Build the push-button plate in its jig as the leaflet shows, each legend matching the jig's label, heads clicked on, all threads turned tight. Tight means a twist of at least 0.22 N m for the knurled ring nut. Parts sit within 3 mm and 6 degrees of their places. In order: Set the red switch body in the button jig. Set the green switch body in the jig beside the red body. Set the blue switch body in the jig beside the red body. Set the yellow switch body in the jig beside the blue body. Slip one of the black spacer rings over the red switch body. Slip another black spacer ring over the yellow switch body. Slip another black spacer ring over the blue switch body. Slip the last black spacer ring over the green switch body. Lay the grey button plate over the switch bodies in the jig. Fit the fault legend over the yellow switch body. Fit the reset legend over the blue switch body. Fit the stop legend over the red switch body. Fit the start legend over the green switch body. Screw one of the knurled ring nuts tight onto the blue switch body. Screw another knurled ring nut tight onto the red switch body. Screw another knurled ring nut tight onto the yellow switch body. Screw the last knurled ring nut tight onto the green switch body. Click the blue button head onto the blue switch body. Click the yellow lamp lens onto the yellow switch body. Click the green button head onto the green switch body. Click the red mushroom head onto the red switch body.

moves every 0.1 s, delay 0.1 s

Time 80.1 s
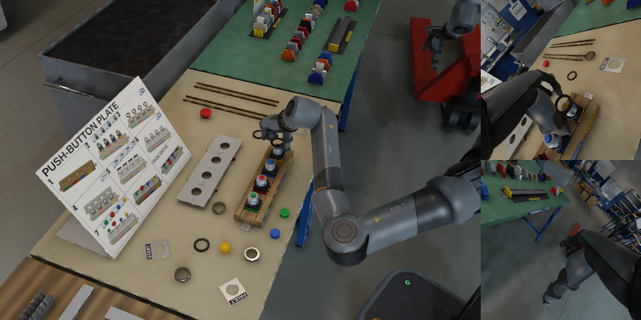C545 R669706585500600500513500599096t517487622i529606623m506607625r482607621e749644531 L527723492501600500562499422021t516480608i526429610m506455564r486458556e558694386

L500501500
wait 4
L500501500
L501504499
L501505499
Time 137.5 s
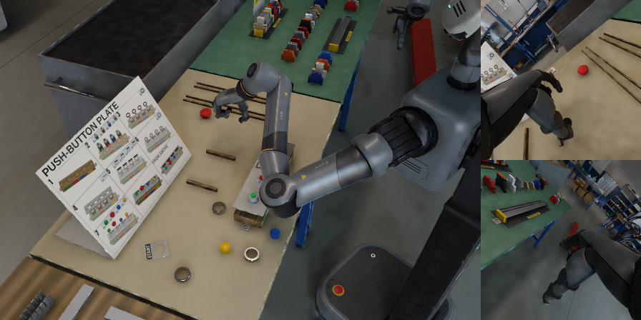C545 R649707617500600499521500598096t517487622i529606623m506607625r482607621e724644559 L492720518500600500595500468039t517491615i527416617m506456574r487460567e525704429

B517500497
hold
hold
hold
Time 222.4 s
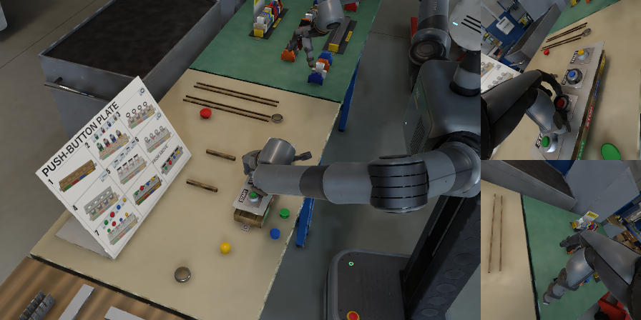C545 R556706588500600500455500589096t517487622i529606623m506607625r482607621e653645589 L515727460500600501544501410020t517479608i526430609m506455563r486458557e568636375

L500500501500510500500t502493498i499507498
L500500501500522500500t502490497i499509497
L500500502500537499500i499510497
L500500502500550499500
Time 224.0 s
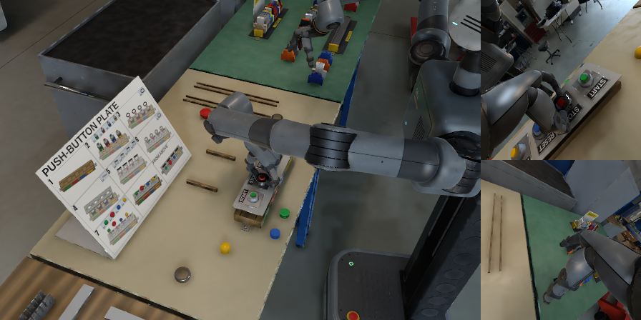C545 R556707588501600500455500589096t517487622i529606623m506607625r482607621e653645589 L517727461502600500420501560020t517479608i526430609m506455563r486458557e547653415

L499499496499557500500e508473503
L499499496499558500500
L498499496499558500500
L497499496500557500500
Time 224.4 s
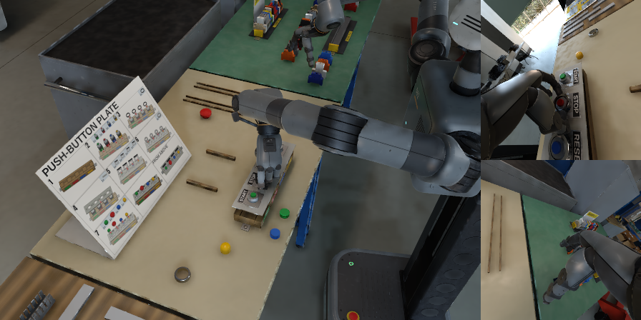C545 R556706589500600500455500589096t517487622i529606623m506607625r482607621e653645589 L517727460500600498504502600020t517479608i526430610m506455563r486458557e550643416

L497500496500557499500
L497500497499557499500e513480468
L496500497500557499500
L496501498500557499500
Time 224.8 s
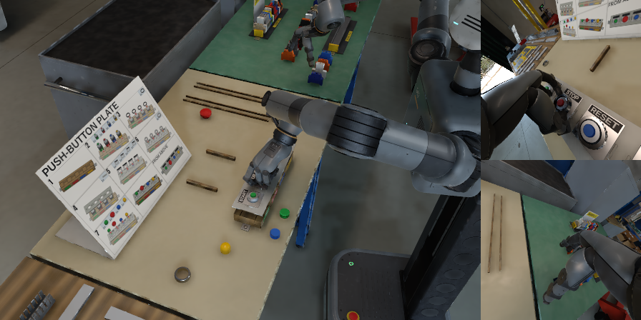C545 R556706589500600500455500589096t517487622i529606623m506607625r482607621e653644589 L517727460500600498578501562020t517479608i526430610m506455563r486458557e555634405

L497501499500557500500e519496453
L497501499501555499500
L497501500501544499500
L497500500501530500500
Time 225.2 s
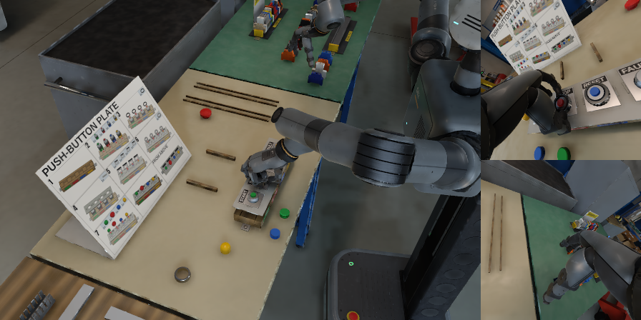C545 R556706588500600500455500589096t517487622i529606623m506607625r482607621e653644589 L516727459499600499600501494020t517479608i526430610m506455563r486458557e563632386

L498500500501516500500
hold
hold
hold
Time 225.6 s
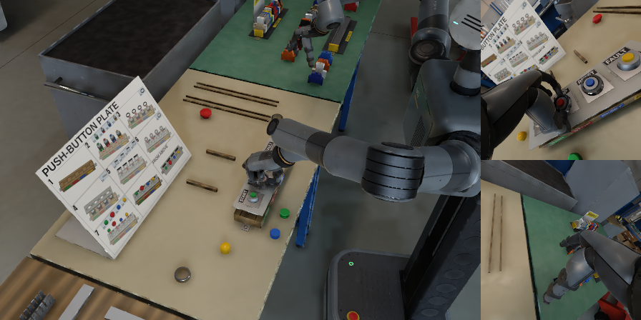C545 R556706588500600500455500589096t517487622i529606623m506607625r482607621e653644589 L516727460498600500594502465020t518479608i526430610m506455563r486458557e566634379

L499500500500498499500t501492498i499508497
L499499500500495499500t501497499i500503499
L499498500500486500500t500501500i500499500
L500497499500476501500t500502500i500499500e494493518
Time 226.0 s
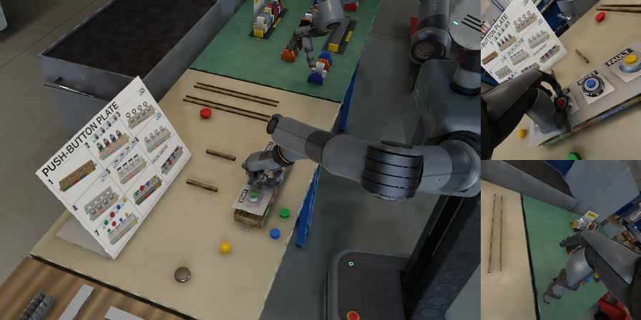C545 R556706588500600500455500589096t517487622i529606623m506607625r482607621e653644589 L515727459499600500596501471020t517479608i526429610m506455563r486458557e566633380

L501497499500462501500t500502500i500498500
L502499500500449500500t500503500i500498500
L502500501500443501500t500503500i500497500e480499550
L501500501499442501500t501503500
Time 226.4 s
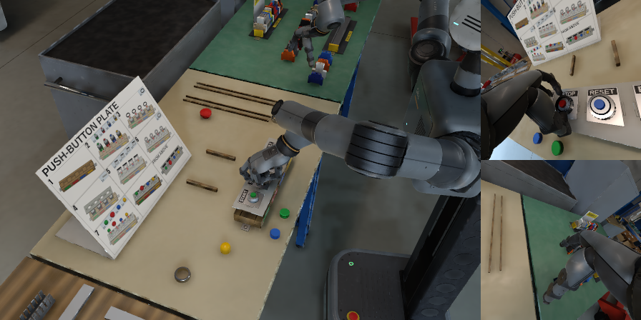C545 R556706588500600500455500589096t517487622i529606623m506607625r482607621e653645589 L516726459499600500595501530025t517482608i526427610m506455563r486458557e561632391

L502499500499442501500i500497500m500500502r500501502
L503500501500443501500t501500500
L503501502500443500500t500499500i500499500m500501505r500501504e488519533
L502501502500443500500i500500499m500501507r500501505
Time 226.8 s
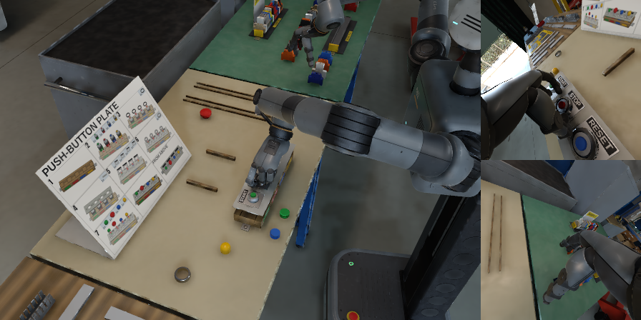C545 R556706588500600500455500589096t517487622i529606623m506607625r482607621e653644589 L517726460499600499539501592028t518484608i527424610m506455565r487459558e554636409

L501500502500444500500t499499499i500501499m500501507r500501506
L500500503500443500500m500500506r500501505
L500500502500443501500t500499500m500500504r500500504
L500500502500444501500
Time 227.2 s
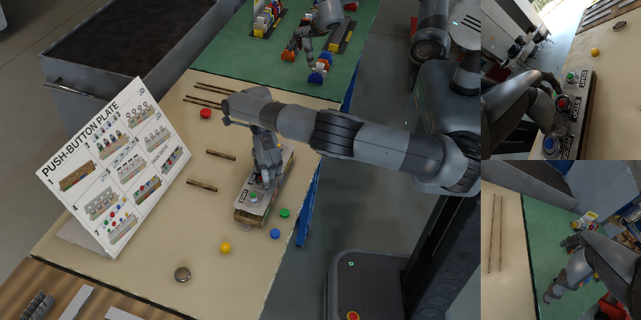C545 R556706589500600500455500589096t517487622i529606623m506607625r482607621e653645589 L517726461501600499466502594026t517483607i527425609m506457572r487460564e549646417

L499500502500444501500
L498501501501444501500e497514481
L498501501501444501500
L498500500501443501500
